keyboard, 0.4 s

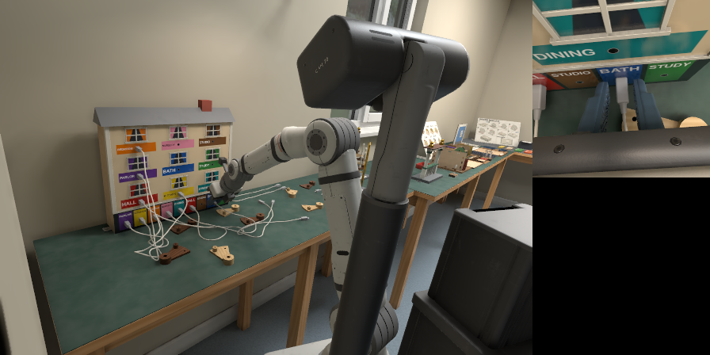R -156 446 991, -45 74 50, 74 0 67, 24. Base. Camera 1246, 3 32 95, 100 -9 0

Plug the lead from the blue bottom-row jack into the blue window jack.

> d11 r16 s12 l1
